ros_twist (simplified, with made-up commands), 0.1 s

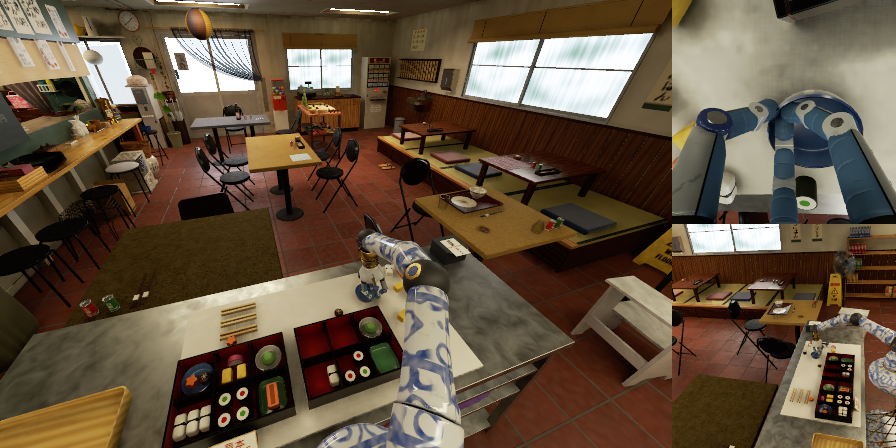R 610 -231 836, -11 -12 -99, 71 69 -17, 2, tips 0 -14 146, 6 2 146, -5 3 146. Base. Camera 24 122 1598, 79 -27 -55, -32 -95 0

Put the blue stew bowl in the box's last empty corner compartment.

twist: {linear: {x: 0.000, y: 0.000, z: 0.000}, angular: {x: 0.00, y: 0.00, z: 0.00}}
gripper: {position: 0.000}
thumb: {thumb_x: 0.000, thumb_y: 0.000, thumb_z: 0.000}
index: {index_x: 0.000, index_y: 0.000, index_z: 0.000}
middle: {middle_x: 0.000, middle_y: 0.000, middle_z: 0.000}
cmd_vel: {linear: {x: 0.000, y: 0.000}, angular: {z: 0.00}}
